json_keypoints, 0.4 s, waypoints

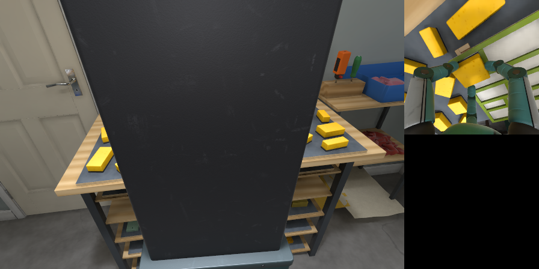R 502 96 966, 9 3 -100, -83 -55 -9, 60, tips 0 -38 152, 33 19 152, -34 20 152. Base. Camera -343 12 1404, 83 -1 -55, -5 -100 -5
{"arm": {"points": [491.1, 92.3, 1085.3, 534.7, 118.4, 969.5, 468.6, 74.4, 962.2], "thumb": [0.0, -37.7, 152.2], "index": [32.6, 18.8, 152.3], "middle": [-33.9, 19.6, 152.5]}, "base": [0.0, 0.0, 0.000]}

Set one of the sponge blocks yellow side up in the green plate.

{"arm": {"points": [488.9, 97.3, 1084.0, 526.8, 115.8, 967.0, 473.1, 79.7, 961.9], "thumb": [0.0, -32.1, 150.7], "index": [27.6, 15.8, 151.3], "middle": [-27.5, 14.6, 150.5]}}
